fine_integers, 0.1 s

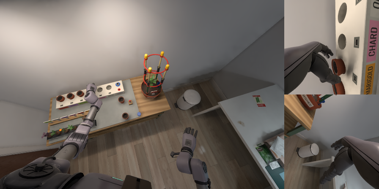R 281 -314 171, 24 -51 -83, 97 11 21, 96, tips 15 -12 123, 26 105 124, 5 106 125, -16 106 122, -40 102 103. L 486 585 109, 0 73 -68, -100 0 1, 74, tips 15 -2 124, 25 -91 125, 5 -91 125, -11 -40 66, -27 -38 60. Base. Camera 217 14 924, 39 9 -92, 23 -97 0
28083,-31363,17075,17714,18635,-2868,9600,1502,-1206,12306,2592,10542,12444,500,10633,12532,-1610,10618,12174,-3972,10202,10319,48558,58456,10925,-17347,17431,7604,7398,1479,-204,12449,2450,-9077,12537,500,-9127,12523,-1131,-4010,6600,-2706,-3771,5975,0,0,0

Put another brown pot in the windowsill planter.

28068,-31379,17091,17713,18636,-2868,9600,1499,-1201,12307,2591,10539,12445,500,10631,12533,-1610,10615,12175,-3972,10200,10320,48520,57316,12625,-17357,17433,7619,7386,1472,-236,12452,2448,-9098,12535,500,-9147,12525,-1149,-3986,6548,-2707,-3770,5984,-1,15,1
